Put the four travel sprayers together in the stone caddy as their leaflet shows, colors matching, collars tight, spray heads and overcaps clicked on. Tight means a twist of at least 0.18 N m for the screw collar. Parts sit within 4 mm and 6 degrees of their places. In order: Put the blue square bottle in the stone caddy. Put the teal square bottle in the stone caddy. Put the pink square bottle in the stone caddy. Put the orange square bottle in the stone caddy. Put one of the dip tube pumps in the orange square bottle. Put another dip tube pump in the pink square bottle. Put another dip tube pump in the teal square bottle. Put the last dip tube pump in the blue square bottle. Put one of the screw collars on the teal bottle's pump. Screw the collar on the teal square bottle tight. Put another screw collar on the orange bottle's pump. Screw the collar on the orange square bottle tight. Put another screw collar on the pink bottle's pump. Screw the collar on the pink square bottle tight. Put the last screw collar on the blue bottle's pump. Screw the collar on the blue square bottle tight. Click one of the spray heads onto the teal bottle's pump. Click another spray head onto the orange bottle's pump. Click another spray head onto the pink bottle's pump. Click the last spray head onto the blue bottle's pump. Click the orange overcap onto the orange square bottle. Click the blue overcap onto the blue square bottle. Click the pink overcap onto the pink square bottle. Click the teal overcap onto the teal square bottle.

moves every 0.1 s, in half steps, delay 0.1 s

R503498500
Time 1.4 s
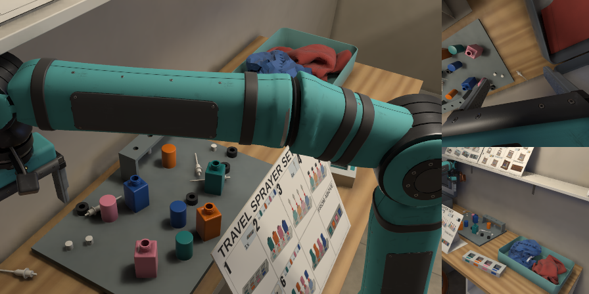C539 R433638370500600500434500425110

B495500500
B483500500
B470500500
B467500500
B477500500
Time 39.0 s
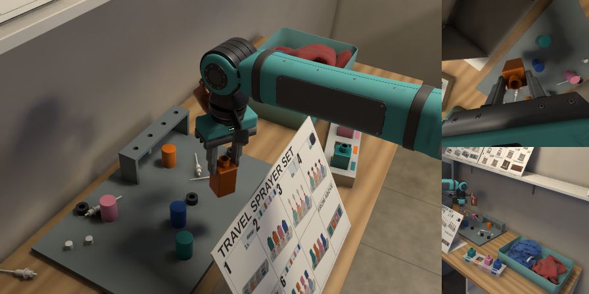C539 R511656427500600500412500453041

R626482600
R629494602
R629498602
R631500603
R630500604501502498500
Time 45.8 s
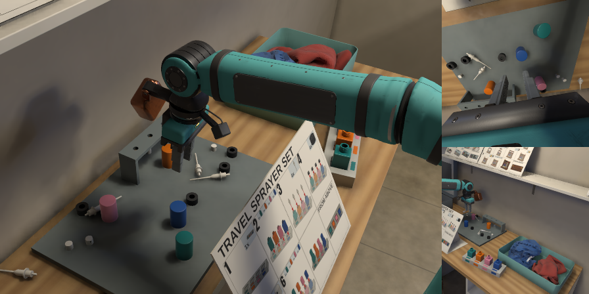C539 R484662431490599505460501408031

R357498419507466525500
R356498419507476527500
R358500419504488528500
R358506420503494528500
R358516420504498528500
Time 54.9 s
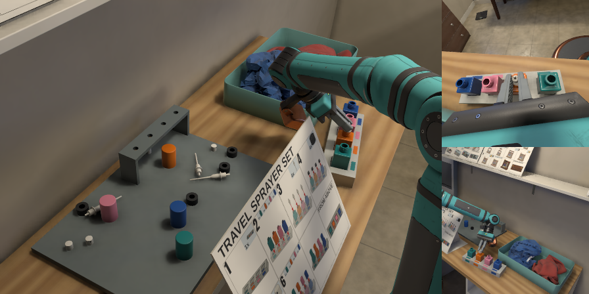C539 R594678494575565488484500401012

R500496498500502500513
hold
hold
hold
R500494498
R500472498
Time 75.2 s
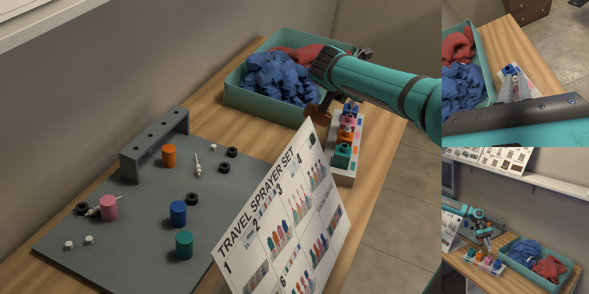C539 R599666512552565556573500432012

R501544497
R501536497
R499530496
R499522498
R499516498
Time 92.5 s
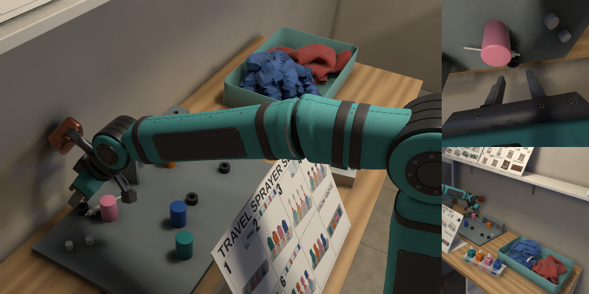C539 R429689434450584520464500407043

R503516500
R503536500
R503546500
R502542499
R503532498
R503524498
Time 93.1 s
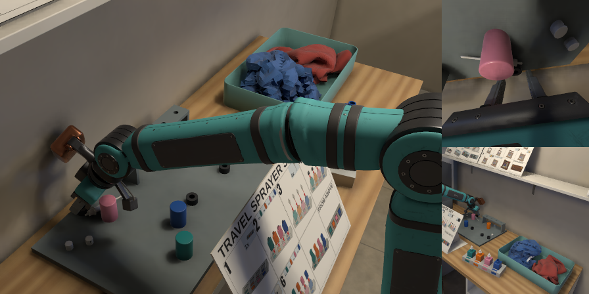C539 R429696434450584520464500407043

R503516500
R503510500500500500479
hold
hold
hold
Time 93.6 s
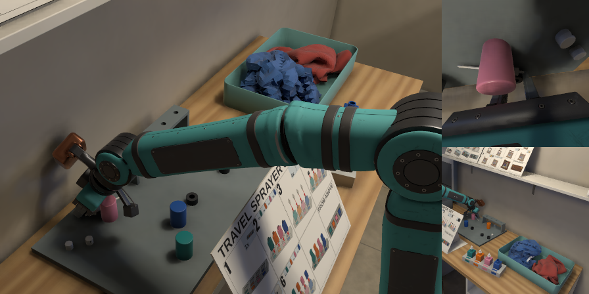C539 R430700434450584520464500407028

R502496499
R503476500500506500493
R504454499500516500504
R512432499501534502500
R516422495501552502500
R528424489501566501500
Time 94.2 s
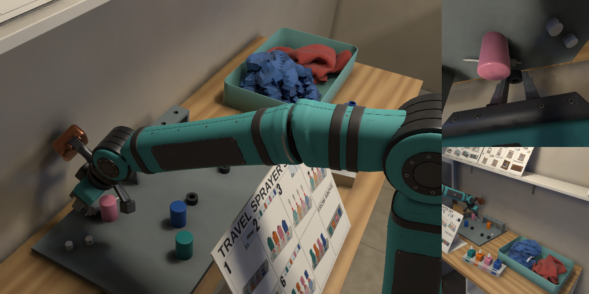C539 R431693434452584526453500412028

R536430482500574500500
R545444475500578500500
R554458468500582500500
R560474463500584500500
R565486459500586500500
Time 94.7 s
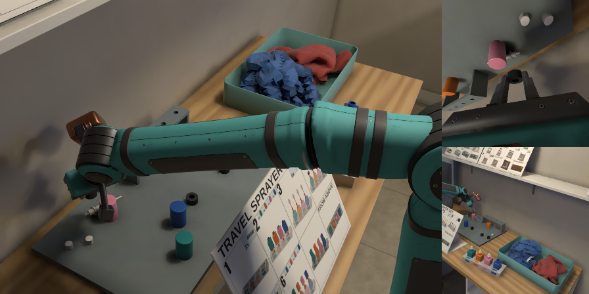C539 R439681429471584546415500448028

R567498455500586498500
R568506454500586498500
R566518452500584498500
R567530451500584498500
R562542455499578498500
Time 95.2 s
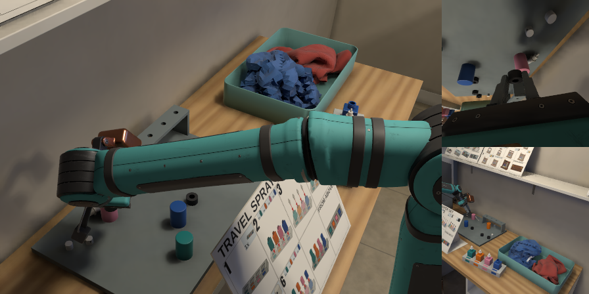C539 R452682420503584555400499506028

R553552460499572498500
R540554468499558498500
R528552478497544500500
R520536486497526500500
R512520492497514500500
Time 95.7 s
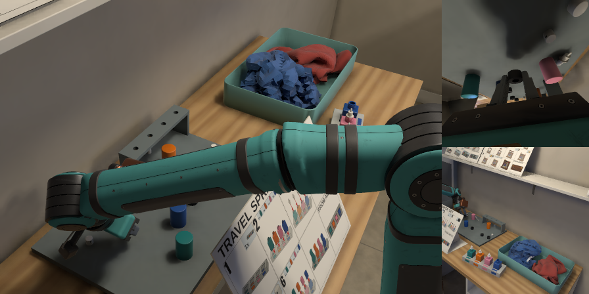C539 R460692413526584548413499549028

R506506497
hold
hold
hold
R503508500
R503520500
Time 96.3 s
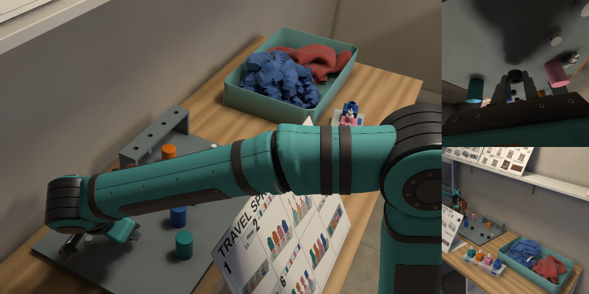C539 R461694412528584547415500552028

R503526500
R503524500
R503518500
R503514500
hold
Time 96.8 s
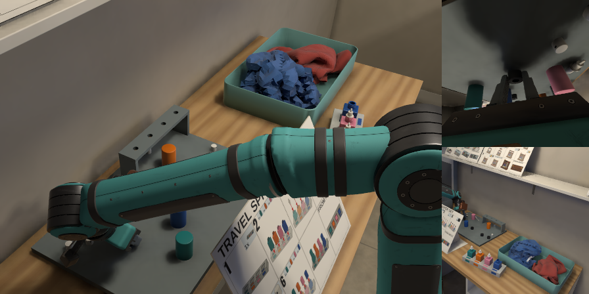C539 R461698412528584547415500552028

R503502500500500500515
hold
hold
hold
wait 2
R501472501
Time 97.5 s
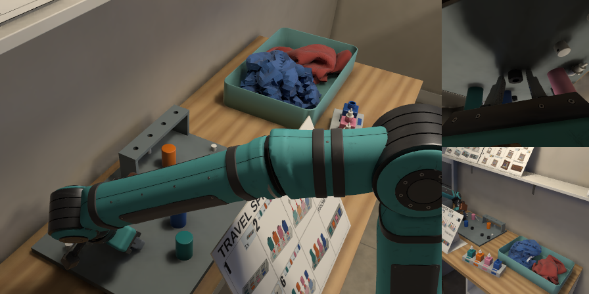C539 R461700412528584547415500552043

R497444503499502501494
R481412512494506503500
R459400527490512507495
R424420550485520511500
R399454568482524514500
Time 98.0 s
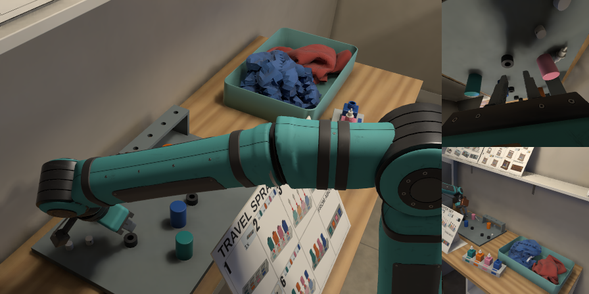C539 R457686415528586542417500556032

R392494573483522514500
R400522568485518511500
R426536551490514510500
R450538535
R475526516496506505500
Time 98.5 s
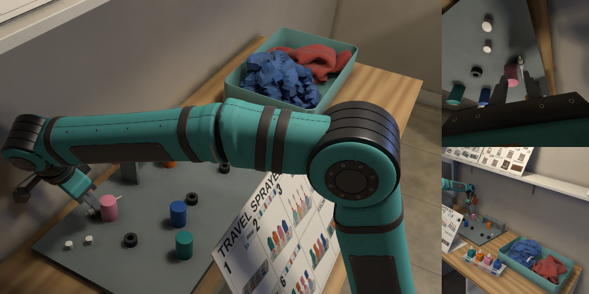C539 R437687428526592529426500567032

R491512506499502502500
hold
hold
hold
hold
R503516502
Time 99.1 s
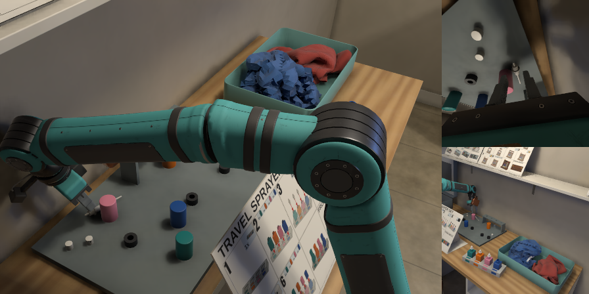C539 R435690429526593528426500568032

R502536504
R502546504
R503542502
R504530501
R503522500
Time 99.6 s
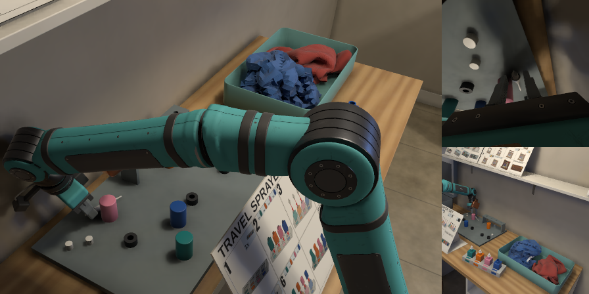C539 R435697430526593527426500568032

R502514501
R502510501500502500477
hold
R503500500
hold
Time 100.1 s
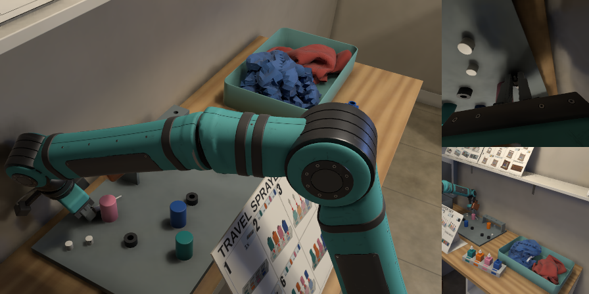C539 R435700430526593527427500568012

R503494500
R503472500499500502496
R503442500
R503402500
R508374503
R536376519496502505500
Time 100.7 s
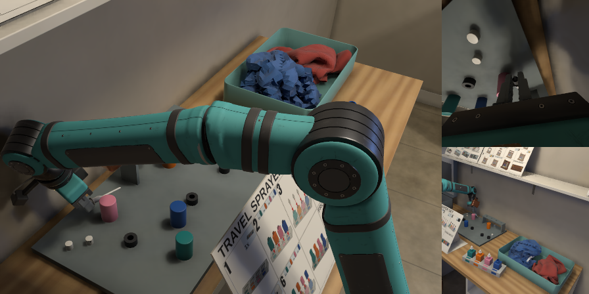C539 R435690430525593527427500568012

R571394539491504509500
R608428559488506513500
R628456569484508515500
R637476574481508519500
R638484576480510520500
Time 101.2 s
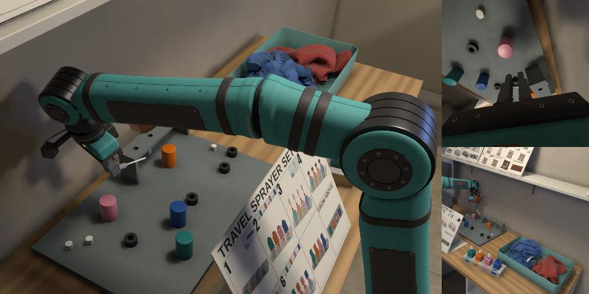C539 R452673439519596519429500571012

R639486575480510523500
R638486574479512524500
R637486575477512525500
R636484573477512525500
R636484574477512528500
